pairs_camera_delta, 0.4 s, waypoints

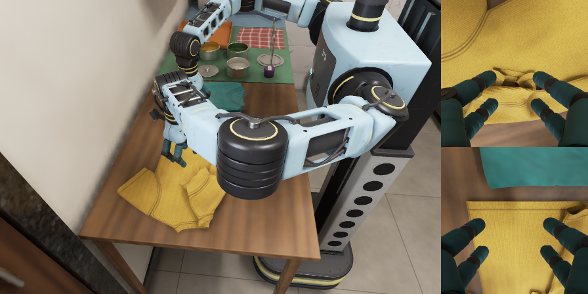R -96 -139 925, 2 69 72, 99 6 -9, 63, tips 19 -40 131, 19 40 131, -19 40 131, -19 -40 131. L -102 19 754, 2 69 73, 51 -63 58, 39, tips 18 28 131, 19 -28 131, -19 -28 131, -19 28 131. Base. Camera 658, -2 -69 -72

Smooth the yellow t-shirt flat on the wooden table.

R: position x=+0 y=+0 z=+0 grip=+1 thumb thumb_x=+0 thumb_y=+0 thumb_z=+0 index index_x=+0 index_y=+0 index_z=+0 middle middle_x=+0 middle_y=+0 middle_z=+0 ring ring_x=+0 ring_y=+0 ring_z=+0 | L: position x=-4 y=+9 z=+3 rotation rx=+1.0 ry=+0.0 rz=+2.1 grip=-26 thumb thumb_x=+0 thumb_y=-7 thumb_z=-1 index index_x=+0 index_y=+13 index_z=-3 middle middle_x=+0 middle_y=+13 middle_z=-3 ring ring_x=+0 ring_y=-13 ring_z=-3
